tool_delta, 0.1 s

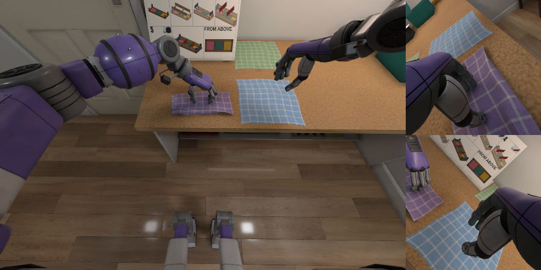R 242 280 330, -1 100 1, -33 -2 95, 32, tips 15 24 124, 21 70 125, 4 71 125, -13 71 122. L -4 428 389, 1 100 0, -100 1 -1, 49, tips 15 -15 124, 21 -79 125, 4 -79 125, -13 -80 122. Base. Head 0 62. Camera 444, 0 88 47, 100 0 0

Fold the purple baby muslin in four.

R500500500500500500501t500500500i500499500m500500500 L500500503500500500501t500500500i500499500m500499500r500500500 B500500500
